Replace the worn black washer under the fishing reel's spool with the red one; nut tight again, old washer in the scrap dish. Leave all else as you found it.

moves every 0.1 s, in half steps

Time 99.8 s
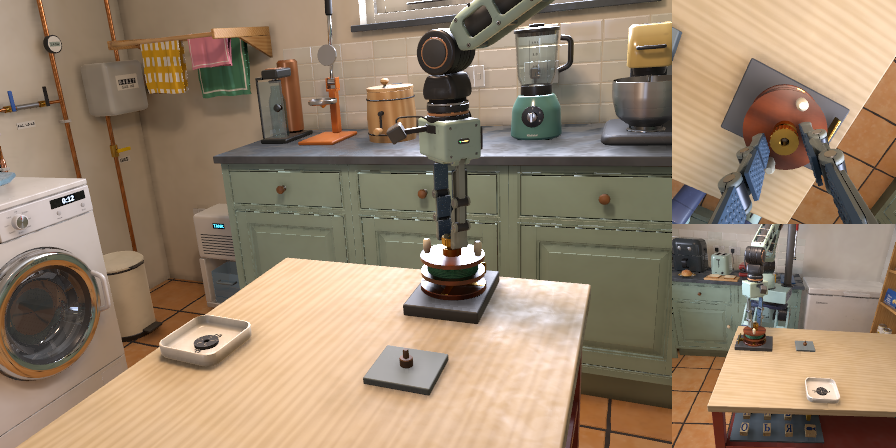C517 R541577480500600500461500592038e604471431

R500500500500392500500
R500498500501390502500
R500498500501390502500
R500500500502388499500
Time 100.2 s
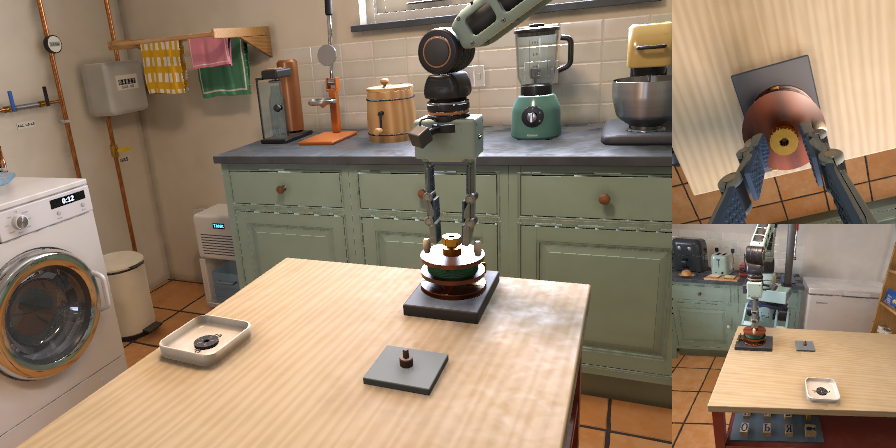C517 R541577480500600500406500533038e607469436

R500502500502390499500
R500500500500388500500
R500498500500390500500
R498500501500390500500
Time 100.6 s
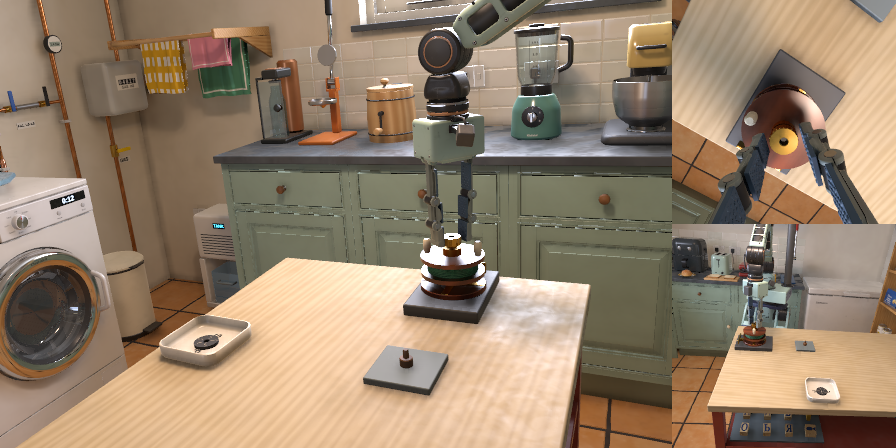C517 R541577480500600500412500452038e610469441

R500500500500390500500
R500500500500392500500
R500500500501390502500
R500500500501390502500
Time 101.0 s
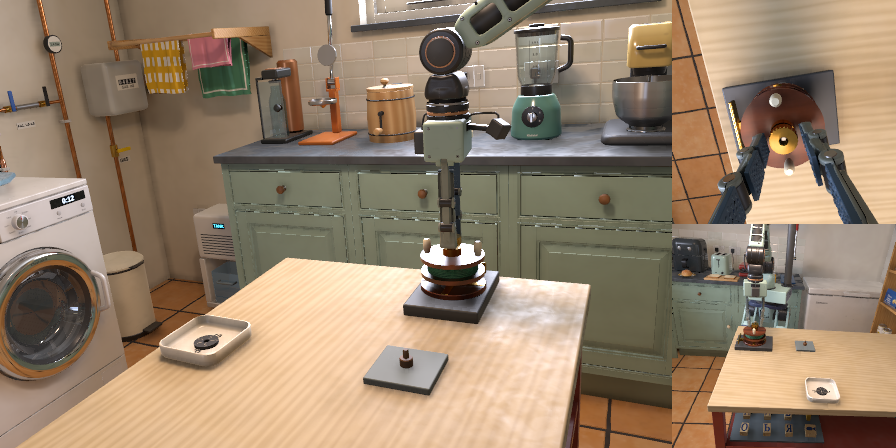C517 R541577480500600500477500403038e613469447

R500500500500390500500
R499500498500390500500
R500500500500390500500
R502500499502390499500
